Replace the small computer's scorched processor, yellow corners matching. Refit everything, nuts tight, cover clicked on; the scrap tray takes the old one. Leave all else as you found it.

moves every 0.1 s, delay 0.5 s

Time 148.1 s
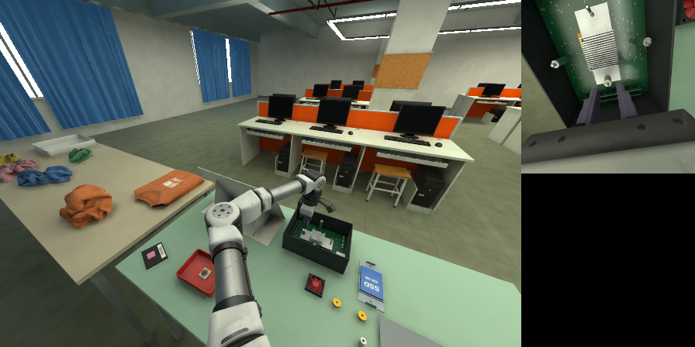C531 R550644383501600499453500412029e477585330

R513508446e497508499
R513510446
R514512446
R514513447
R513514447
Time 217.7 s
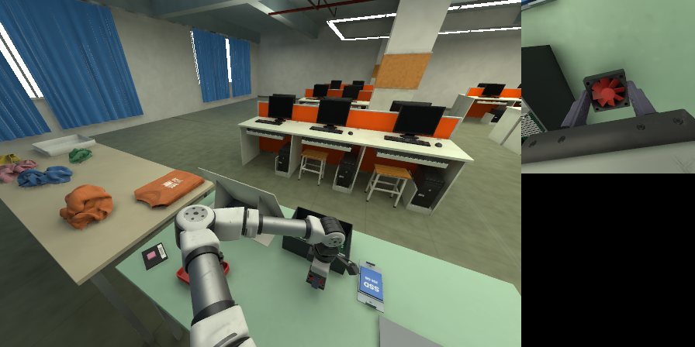C531 R550654334500600499453499412059e461583324

R514490549501501500500
R514501550
R513511547
R511521539
R508528529
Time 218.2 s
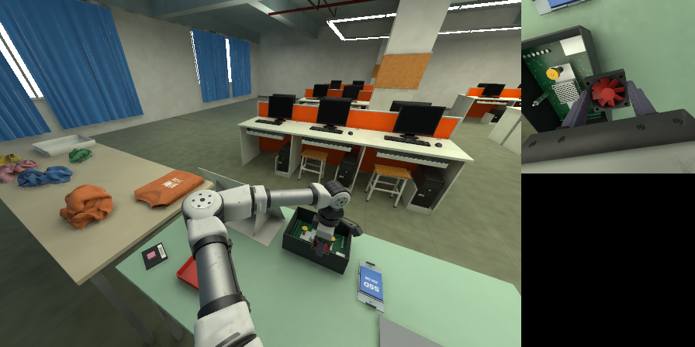C531 R555635351500600498453499412059e467573326

R504531516
R502531507
R500523502
R500515501
hold
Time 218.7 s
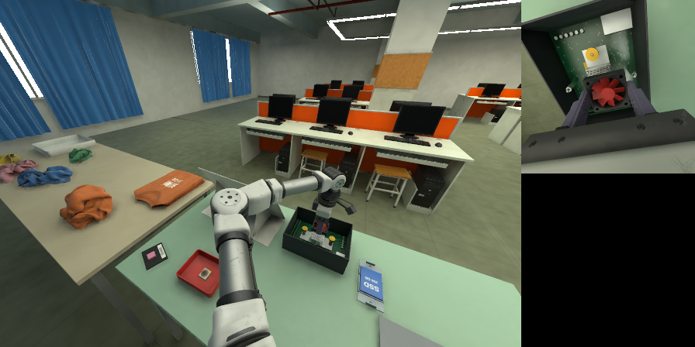C531 R562640374500600499452499412059e481575331

hold
R500500500
hold
hold
R500501500
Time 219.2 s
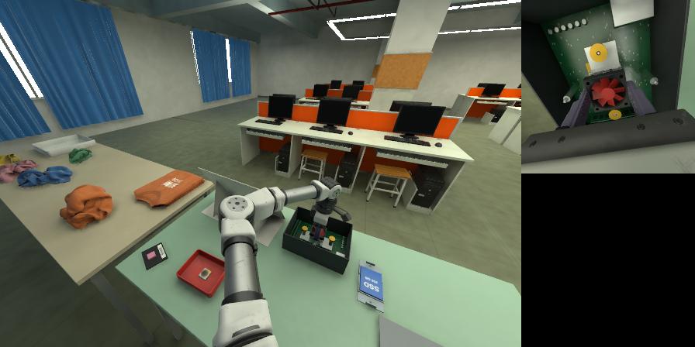C531 R562651377500600499452499412059e485582332

R500503500
R500504500
R500504500
R500504500
R500505500
R500506500
R500505500
R500503500
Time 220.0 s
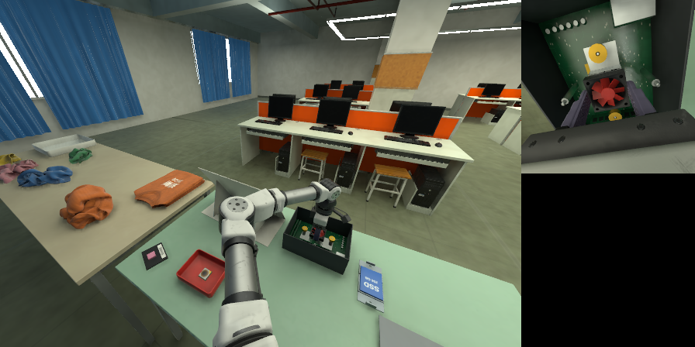C531 R562652377500600499452499412059e485583332

hold
hold
R500501500500500500513
hold
hold
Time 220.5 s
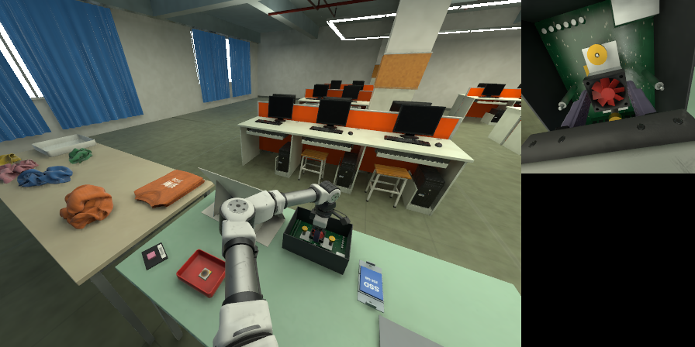C531 R563655377500600499452499412059e485584333

hold
R500501500
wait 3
R500495500
R500489499500500500520
R500479499
R502471499500498500500
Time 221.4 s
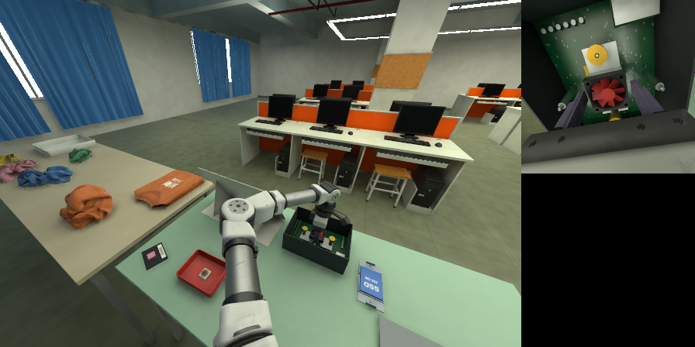C531 R563655377500600499452499412072e485584333

R508466494500494500500
R515465487500488500500
R525469477500479500500
R533475470500472500500
R540484465500469499500e525492503
R542492463499467499500
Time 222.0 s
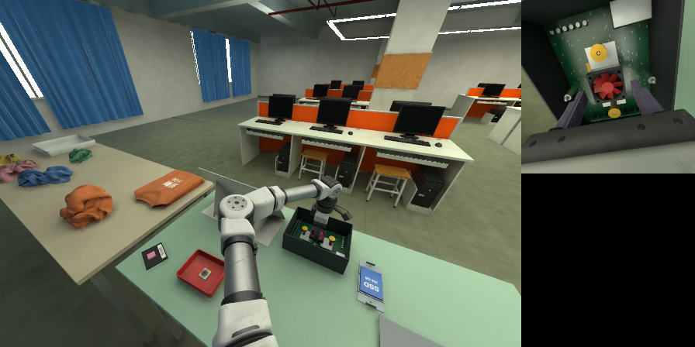C531 R563648377500600499453500412072e485580332

R543502462499466500500
R542509463500467500500
R540520465500467500500
R536528468500466499500
R529537474499466499500
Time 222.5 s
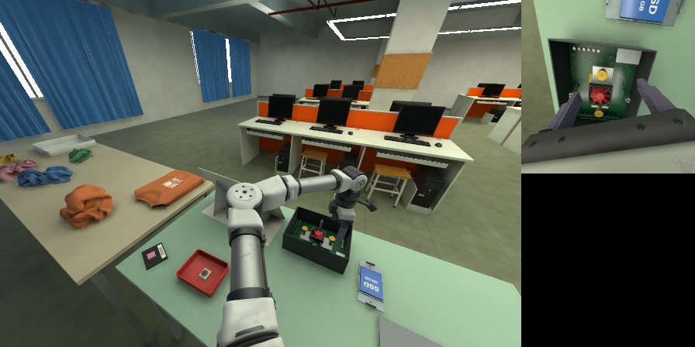C531 R574634367500600500484500401092e492572333

R522542480500467499500
R514541488500469500500
R508535493500471500500
R503525498500478500500
R501516499500486499500
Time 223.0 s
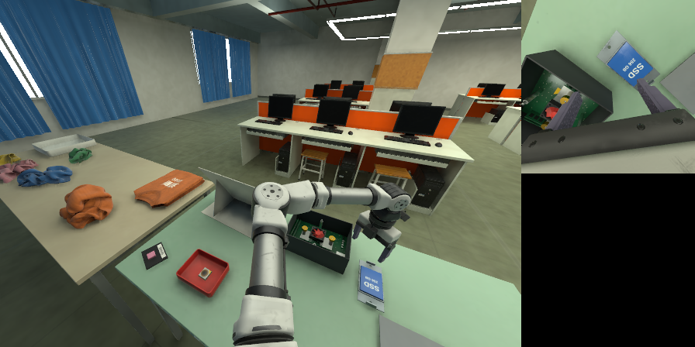C531 R597639347500600500548500412092e508573334

R500507500500493499500
hold
R500500501500500500500
hold
hold
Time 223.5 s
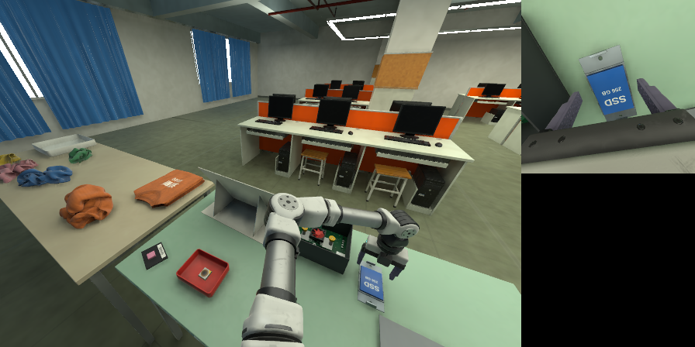C531 R604658340500600499585500447092e516581334

R500503500
R500508500
R500513500
R500515500
R500514500
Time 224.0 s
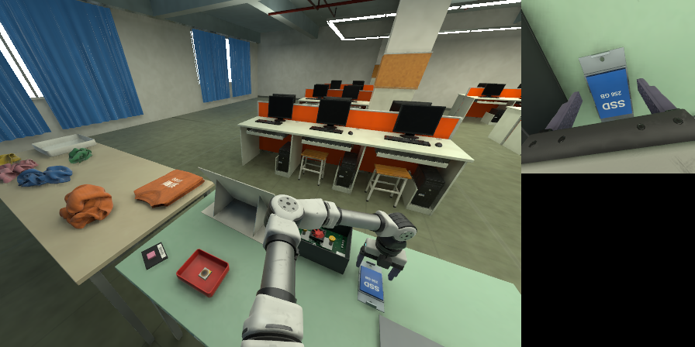C531 R604660340500600499588499453092e515582334

R500512500500500500491
R500507500
R500504500
hold
R500500500500500500491
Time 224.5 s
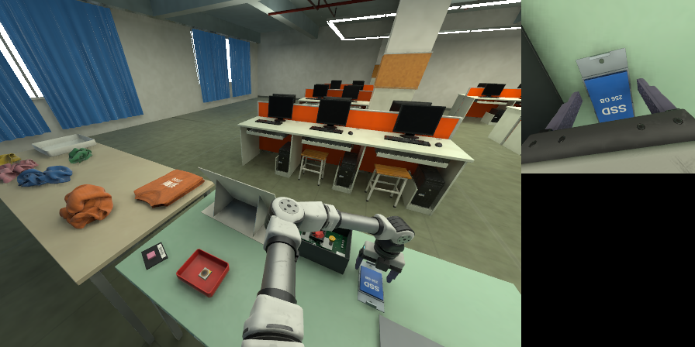C531 R604664340500600499588499453092e516585334

hold
R500500500500500500491
hold
hold
R500496500
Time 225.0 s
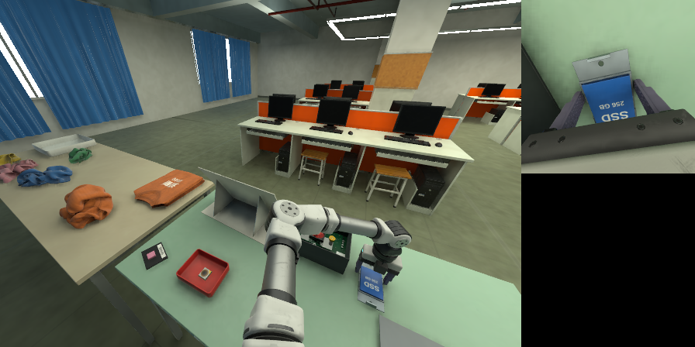C531 R604668340500600499588499453083e516586333

R500492500
R500485500
R500479500
R499470501
R497463503
R493457508
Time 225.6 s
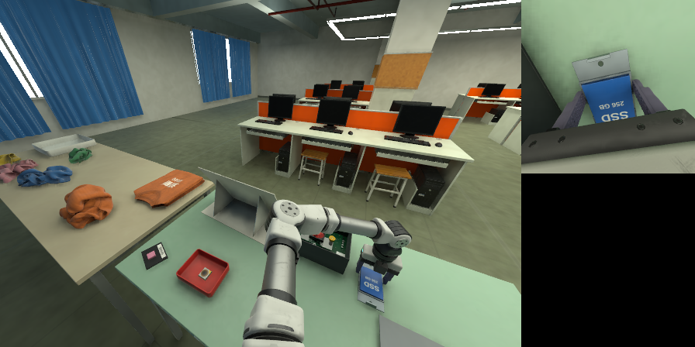C531 R604668340500600499588500453077e516586333

R487456514
R480458523
R473463530
R467472536
R465480539
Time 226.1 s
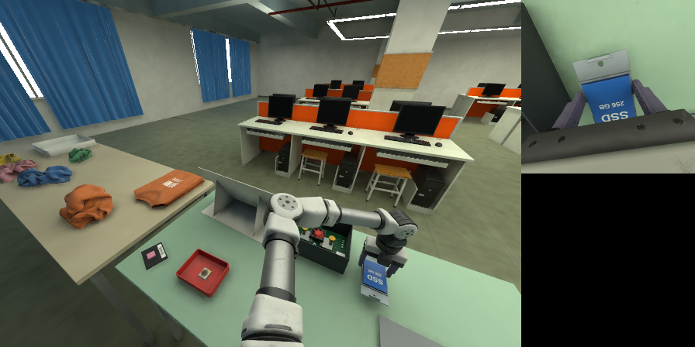C531 R603656341500600499588499453077e514580334

R463490541
R463496542
R463503541
R465508539
R470514533
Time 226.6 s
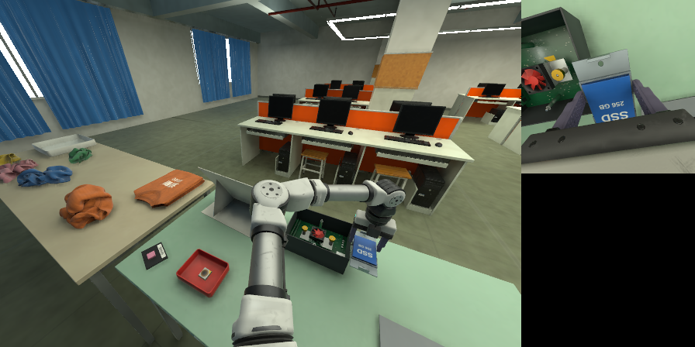C531 R592636354500600499588499453077e504570333

R477518526
R485520518
R491519511
R496514504500501500500
R498509501
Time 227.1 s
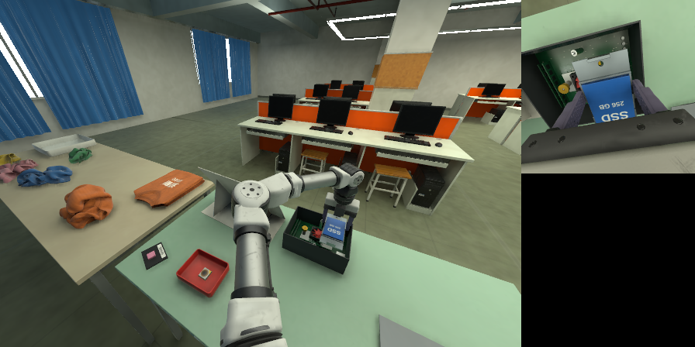C531 R574635375501600499588499453077e493571333

hold
R500501500
hold
hold
R500500500
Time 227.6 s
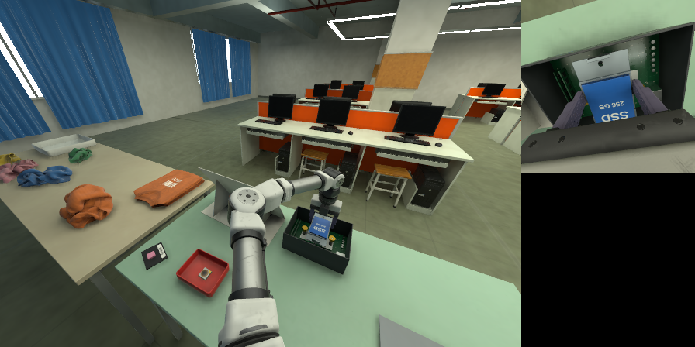C531 R566644383501600499588499452077e491576333

R500502500
R500503500501499501500
R500503500
R500504499500500500500
R500505499
R499506500
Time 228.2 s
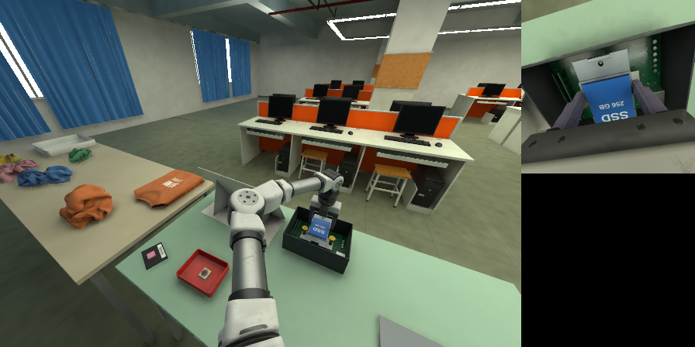C531 R566646383501600499588499452077e491577333

R500506500
hold
hold
R500501500500500500513
hold
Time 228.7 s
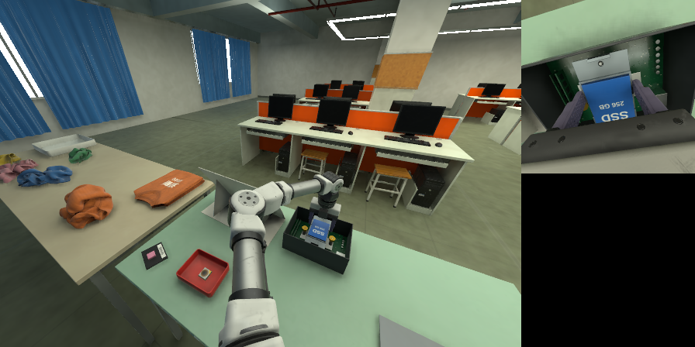C531 R566649383500600500588500452077e491578333

hold
hold
hold
hold
R500495500
R500489499500500500491
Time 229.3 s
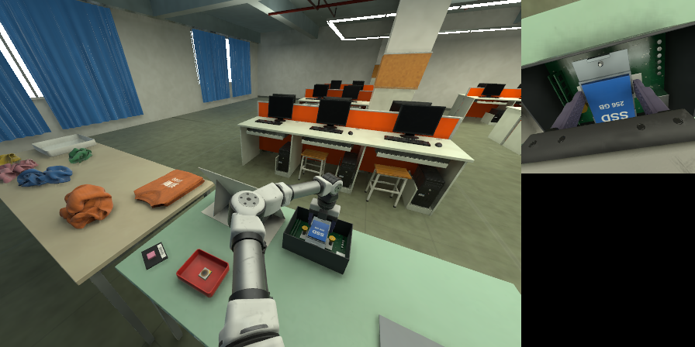C531 R566650383500600500588500452087e491579333

R501481497500501500500
R503476493500502500500
R508477482500506500491
R513482469500510500500
R518488456500515500491e494494498
R520493449500518500500
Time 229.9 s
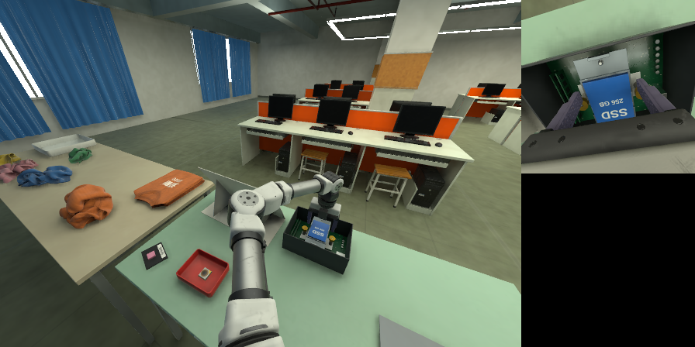C531 R566647383500600500588500452090e491578333

R522498445500521500491
R523500445500523500500
R523503444499524501491
R523505444499524501500
R523506445499523500493
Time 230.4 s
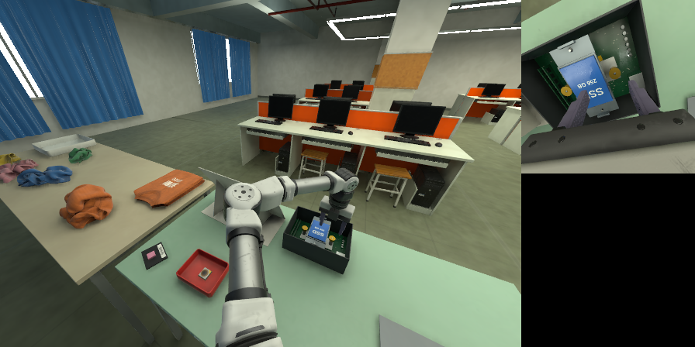C531 R572638368501600500578500438065e489572332

R523507445499523500500
R523507445500523500500
R523508444500524500500
R522509445499524500500
R522510445499523500500
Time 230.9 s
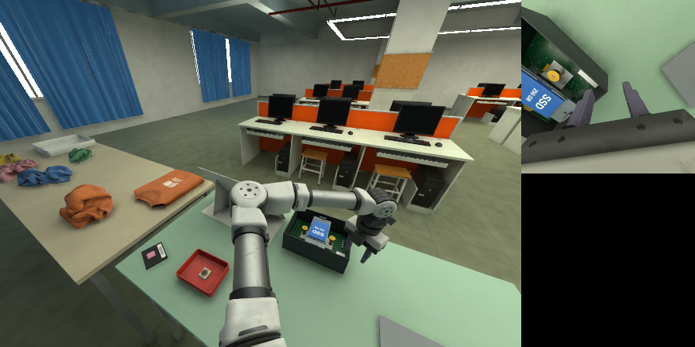C531 R583638340500600500547500412041e493571333

R522510445500523500500
R522510445500523500500e540510496
R522511446499523500500
R521512448499523500500
R518511455500520500500
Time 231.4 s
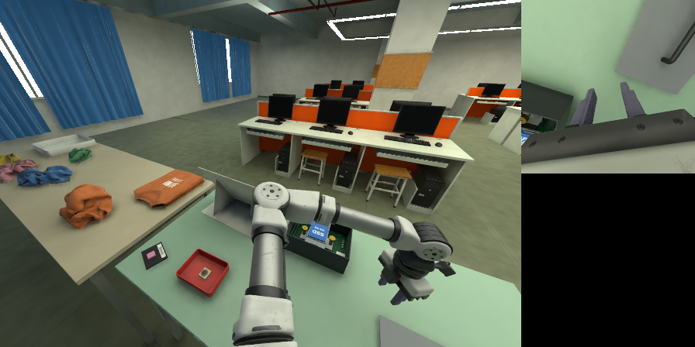C531 R594642314500600500510500401040e506572334

R515509464500516500500
R510507476500511499500
R506505485499507499500
R503502493
R501501498500501500500
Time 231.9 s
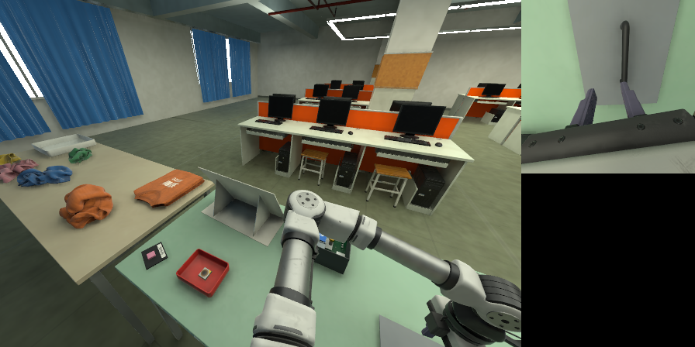C531 R606648284500600499466499406040e527576331

R500500500
hold
R500501500
R500506501
R500512501
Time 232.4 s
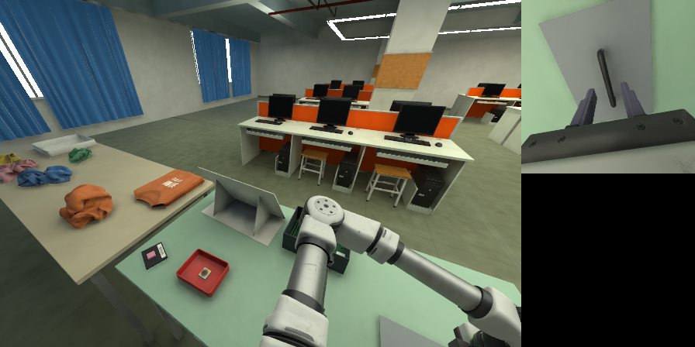C531 R610651274500600499452499412040e537579328

R500518501
R499523500
R499525500
R500523500500500500460
R500516501
R500509500
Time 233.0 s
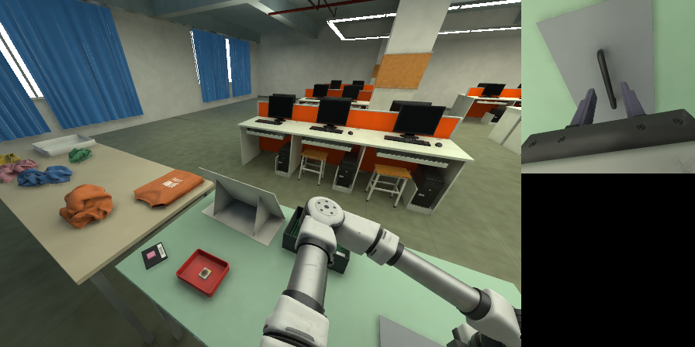C531 R610653275500600499452499412040e538580328

R500504500
hold
hold
hold
hold
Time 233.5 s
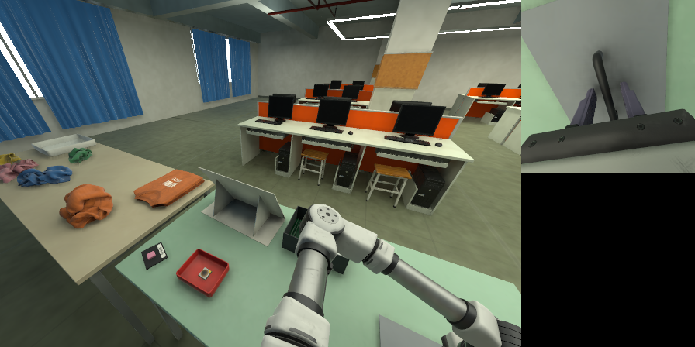C531 R609664275500600499452499412038e539585327

R500497500
R500493500
R500485501
R499478502
R497470507
R494466513
R490464522
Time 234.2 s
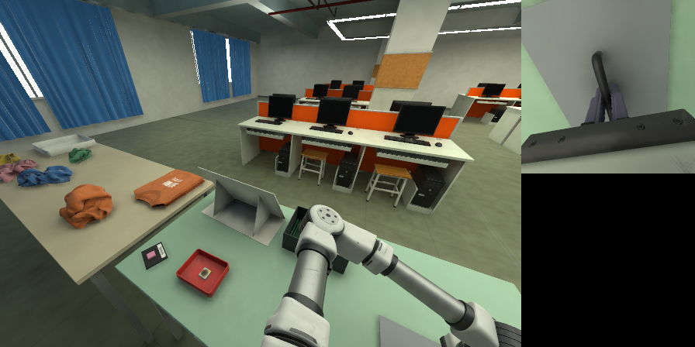C531 R609665275500600499452499412011e539586327

R486464530
R482467539
R479472545
R478477548
R478479549e459496505
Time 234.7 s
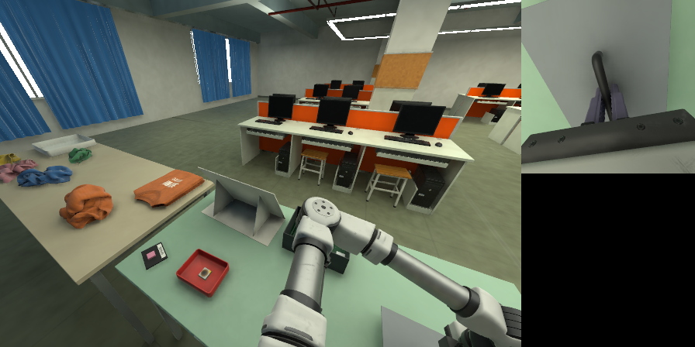C531 R608653278500600499452500412011e535579329

R477483549e461498503
R476486550
R476488551
R476489552
R476492552
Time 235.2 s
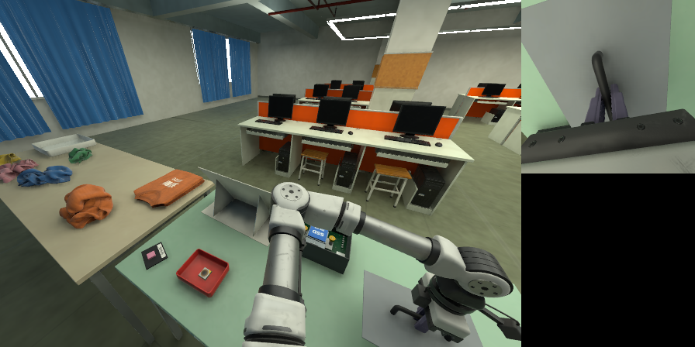C531 R599638298500600499452499412011e516571333

R476494552
R476495551
R476497551
R476499552
R476501552
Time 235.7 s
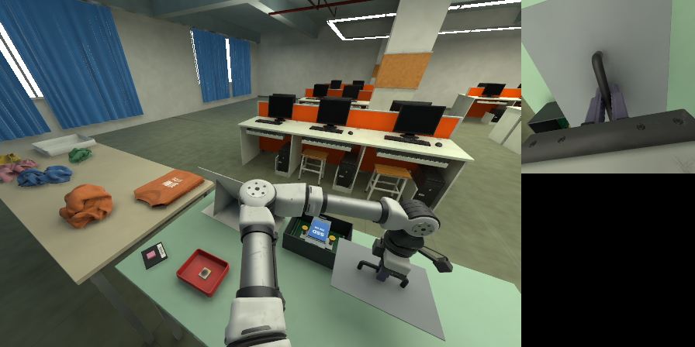C531 R587631324500600499452499412011e497570333

R477503550
R478505547
R481507541
R484509534
R489512525
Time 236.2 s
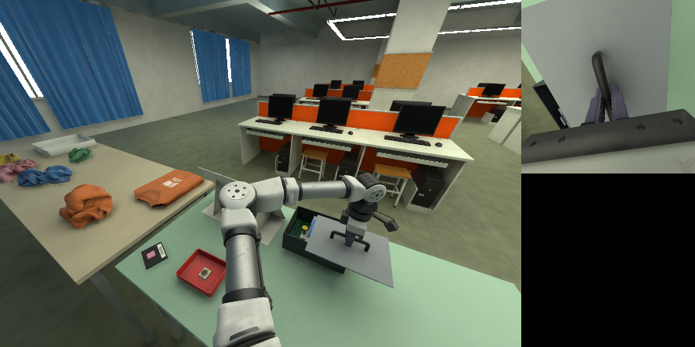C531 R575630350501600499452499412011e486571332

R493514516
R497512507
R499508502
R500503500
hold
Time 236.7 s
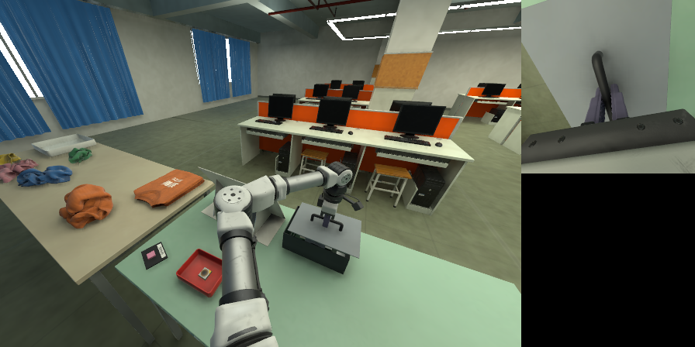C531 R564633373501600499452499412011e484574332

hold
R500500500
R500501500
R500502499
R500503499
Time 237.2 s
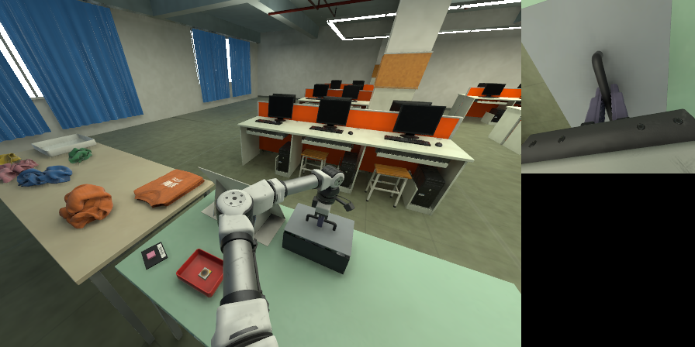C531 R562639377501600499452499412011e484577332

R499504500
R500504500
R500504500
R500504500
R500503500
hold
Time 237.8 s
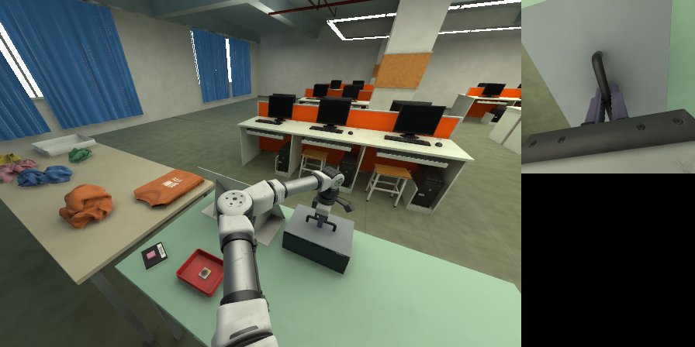C531 R562640377501600499452499412011e484577332

hold
R500505500
R500507500
R500510500
R500512500
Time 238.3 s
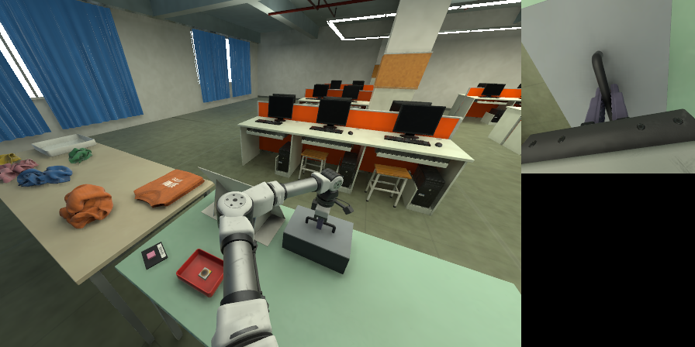C531 R562642378501600499452499412011e484579332

R500514500
R500516499
R500516500
R500516500
hold
hold
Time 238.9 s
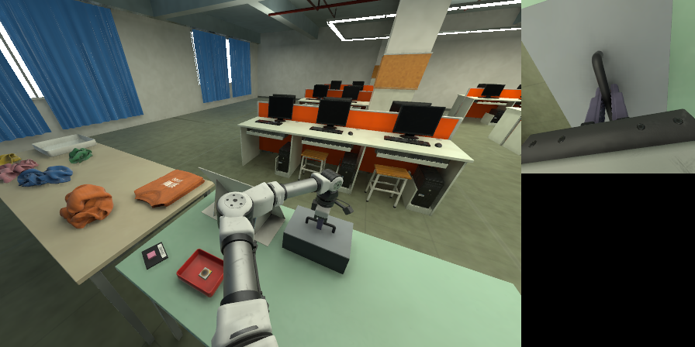C531 R563642378501600500452500412011e484579333

R500510500500500501500
R500506500
R500502500
R500499500
R500497500
R500495500
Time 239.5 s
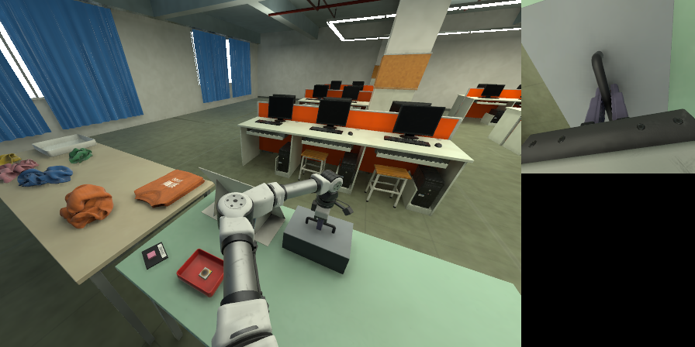C531 R563643378501600500452500412011e485579333

hold
hold
R500497500
R500499500500500500539
R500500500
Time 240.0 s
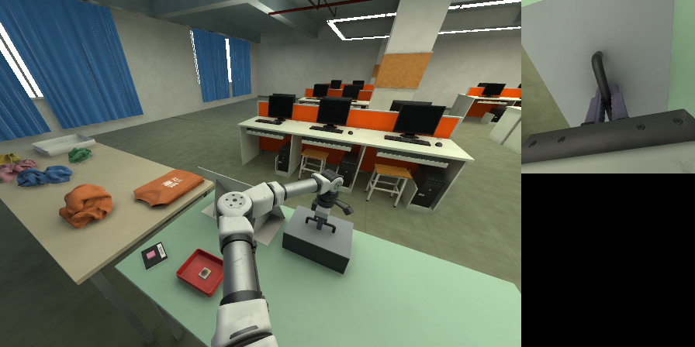C531 R562643377501600500452500412011e484579332

hold
hold
hold
hold
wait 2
R500497500
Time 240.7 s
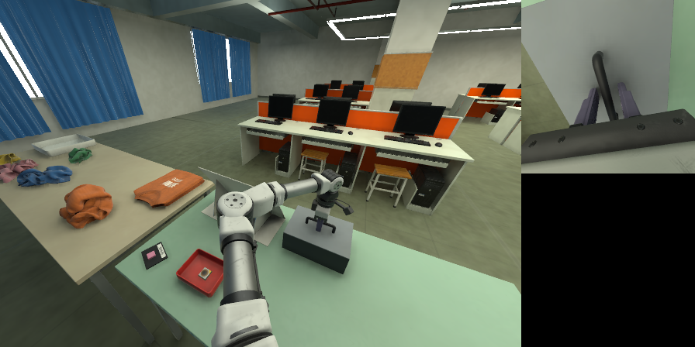C531 R562643378501600500452500412040e484579332

R500491500
R500482500
R500475498
R497466492
R493460483
R488456473
R485458466
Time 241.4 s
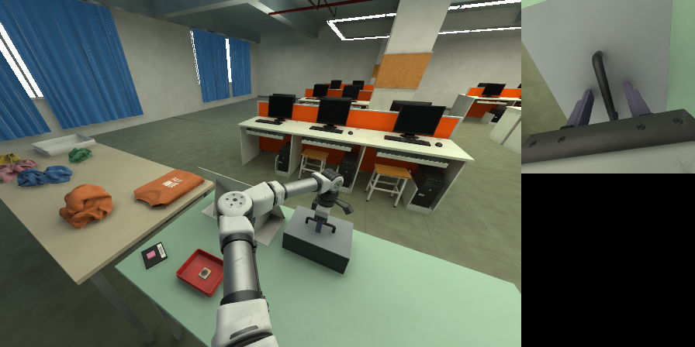C531 R562641377500600499452500412050e484578332

R485465466
R487473470
R490482478
R494489486e491498496
R498496494
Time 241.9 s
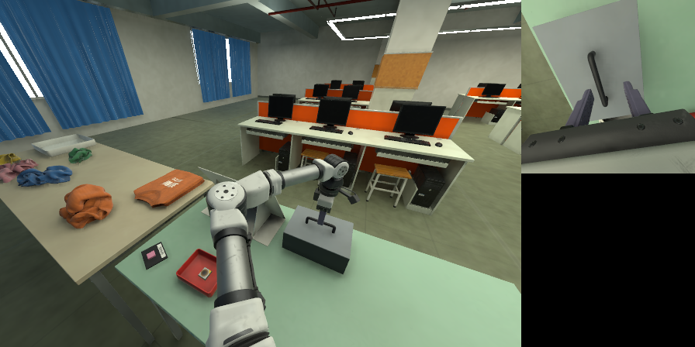C531 R560624371501600500452500412050e479568330

hold
hold
hold
hold
hold
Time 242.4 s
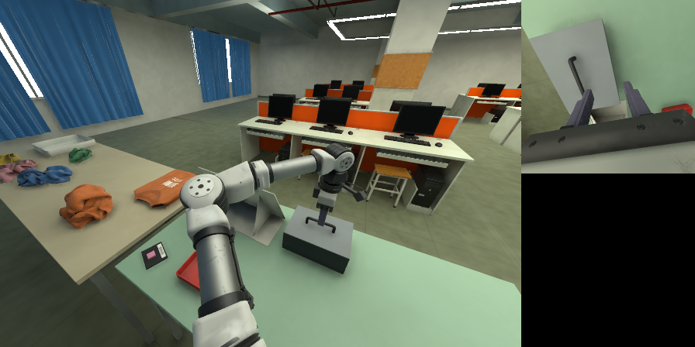C531 R554611358501600500452500412050e470562325

hold
hold
hold
hold
hold
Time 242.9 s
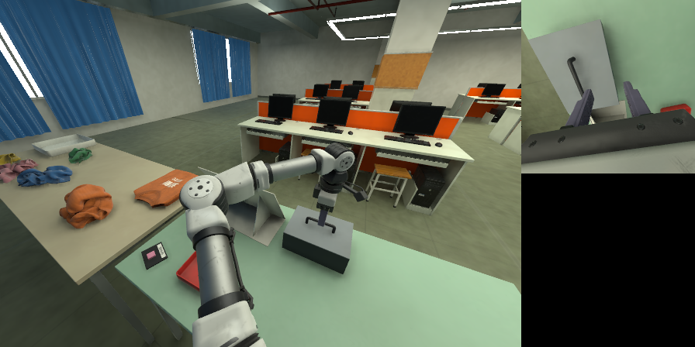C531 R554611357500600500452500412050e470562325

hold
hold
hold
hold
